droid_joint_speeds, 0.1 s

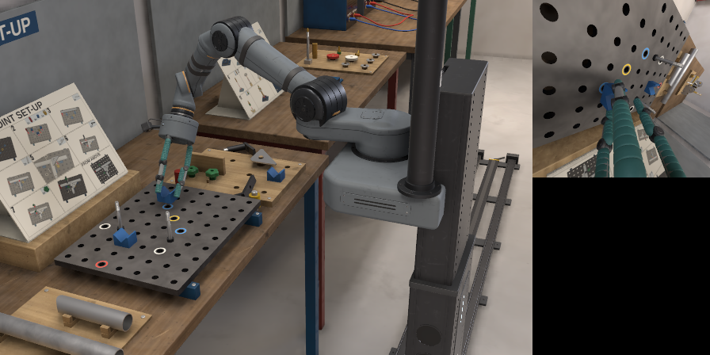R joints -8 24 59 81 22 69 57, 637 74 87, 0 58 -81, -87 40 29, 52. Torso joints 861. Base. Camera -300 1414 917, 38 -81 -45, -91 -41 -4

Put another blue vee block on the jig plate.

[0.00, -0.02, 0.11, -0.07, 0.04, -0.04, 0.00, 0.68, 0.000, 0.000, 0.000, 0.00]
